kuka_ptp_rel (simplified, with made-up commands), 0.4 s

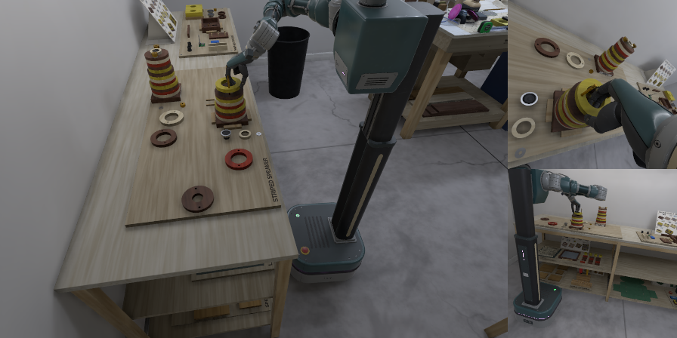R joints 78 63 -90 140 41 -96 101, 427 -187 1041, 1 -1 -100, 91 -42 2, 16, tips 14 31 124, 23 63 125, 6 63 125, -10 43 56, -22 42 51. Torso joints 788. Base. Camera 416 816 1584, -3 -70 -71, -100 6 -1

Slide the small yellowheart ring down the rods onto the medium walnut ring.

PTP_REL {A1 -1.45, A2 -0.09, A3 -1.20, A4 -0.57, A5 -2.27, A6 1.07, A7 0.58}
GRIP(21.7)
SET_thumb({thumb_x -2.0, thumb_y -22.4, thumb_z 6.3})
SET_index({index_x 1.3, index_y 14.1, index_z 3.3})
SET_middle({middle_x 0.3, middle_y 13.3, middle_z 4.4})
